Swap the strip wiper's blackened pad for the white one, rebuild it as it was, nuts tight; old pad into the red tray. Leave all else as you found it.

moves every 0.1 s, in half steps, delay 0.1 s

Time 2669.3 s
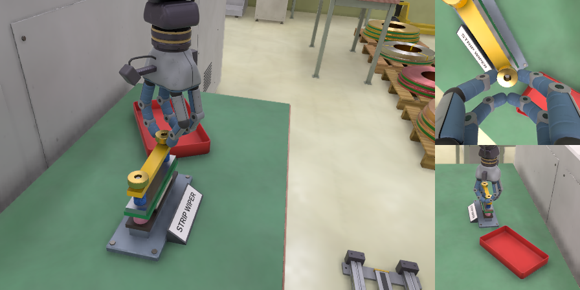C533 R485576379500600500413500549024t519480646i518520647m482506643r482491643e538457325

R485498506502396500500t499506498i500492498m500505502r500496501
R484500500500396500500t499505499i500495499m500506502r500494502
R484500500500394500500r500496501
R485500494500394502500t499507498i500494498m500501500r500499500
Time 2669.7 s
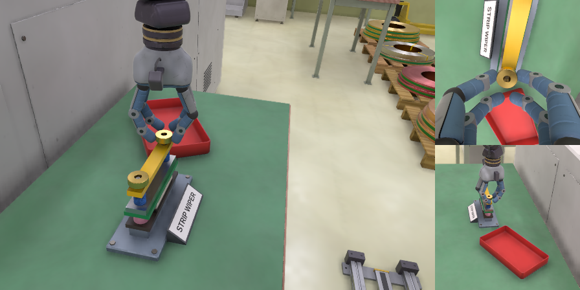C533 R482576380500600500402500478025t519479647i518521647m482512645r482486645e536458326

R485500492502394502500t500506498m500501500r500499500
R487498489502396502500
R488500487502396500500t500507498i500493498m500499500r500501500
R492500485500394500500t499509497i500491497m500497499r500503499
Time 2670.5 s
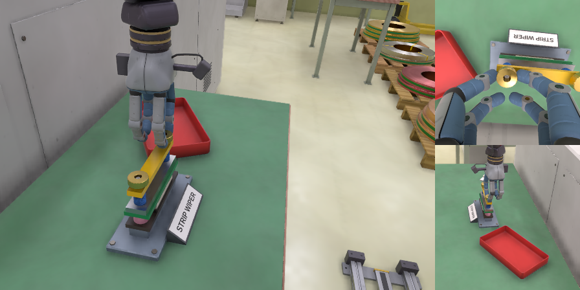C533 R479576375500600500512500401024t519480647i518520646m482509643r482489644e535458323

R505498487500420500500t499507498i501493498m500502501r500498501
R501500492500446500500t499508497i501492498m500502501
Rr500499500
R502500498500494500500i501493498m500502500r500498500
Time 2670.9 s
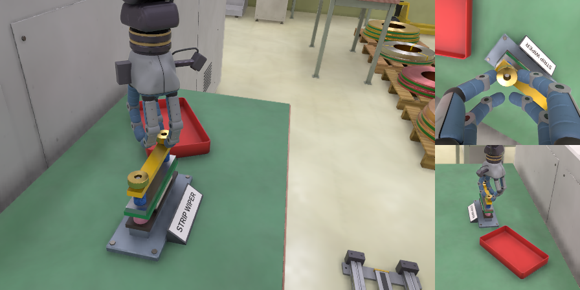C533 R479576373500600500557500418025t519480647i518520647m482510644r482487644e536457322

Rt500506498i501494498
Rt500508498i501492498m500499500r500501500
R500500500500504500500t500504499i500496499m500499500r500501500
R500500500500508500500t500501500i500501500
R498500502500520500500t500500499m500501500r500499500
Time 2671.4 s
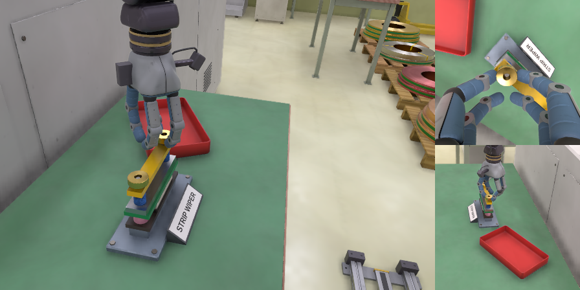C533 R480576373500600500557500418025t519479647i518520647m482510644r482487644e536457322

R496500504500536500500t500499500i500501500
R497500508500560500500i500501500m500502500r500498500
R497500512500588500500t500499500i500502500m500502500r500498500
R500500516498608500500t500496500i500505500m500506501r500494501
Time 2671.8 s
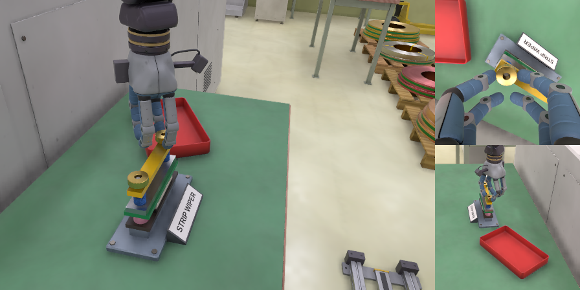C533 R479576374500600500528501404029t519477647i518522647m482512644r482486644e536457323

R500500518498614500500t500492499i500507500m500513502r500489502
R504500518498616500500t500494499i500505500m500514502r500489502
R508502515498616498500t500498500r500491502
R512500515500616498500m500506501r500495501
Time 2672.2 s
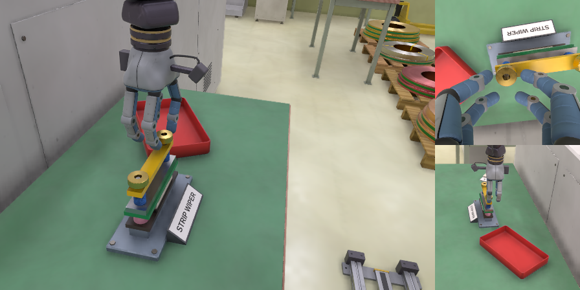C533 R479576378500600500451500413042t519470646i518528647m482523646r482476646e535458325

R514500513500616500500
R515500508500616500500
R517500504498616500500m500501500r500499500
R518500502498616500500
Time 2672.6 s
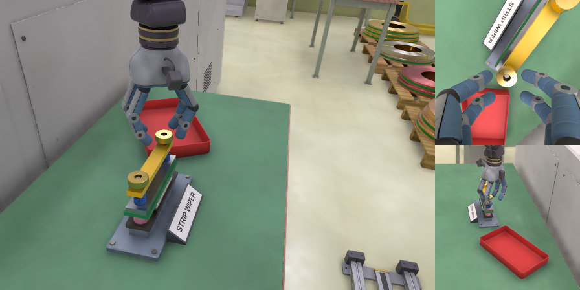C533 R482576380500600500406500466041t519471647i518528647m482527647r482473647e536458326

R518500498500616500500
R515502494500616500500
R515500490500616500500
R513500490498616500500
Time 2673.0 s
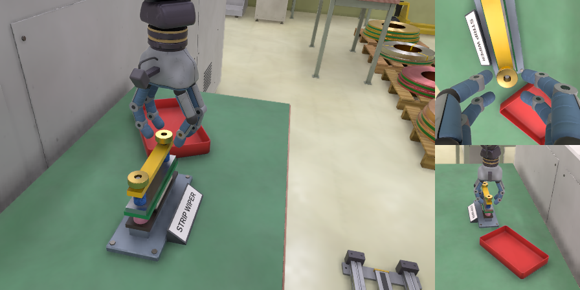C533 R486576379500600500416500554041t519471647i518528647m482528647r482472647e539456325

R511500487498616500500
R508502485498616500500
R504500481498616498500
R500500482498616498500
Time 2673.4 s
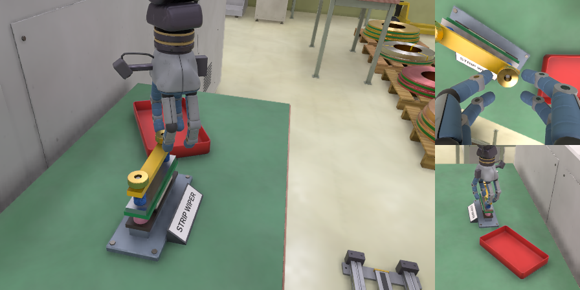C533 R488576377500600500471500596041t519471647i518528647m482528647r482472647e540455323

R496500482500616500500
R494500485500616500500
R490500485500616500500
R488500487498616500500
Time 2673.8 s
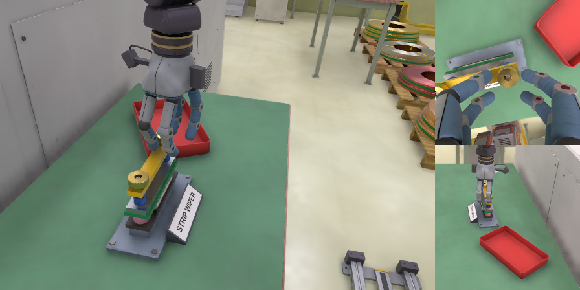C533 R487576373500600500559500581041t519471647i518528647m482528647r482472647e540455321

R485500490498616500500
R483500494498616500500
R482500498500616500500
R484500500500616500500
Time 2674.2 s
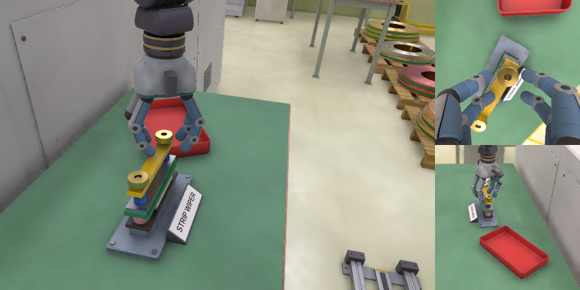C533 R484576371500600500599500513041t519471647i518528647m482528647r482472647e538455321

R482500504498616498500
R486500504498592500500
R492500503500548500500
R500500500
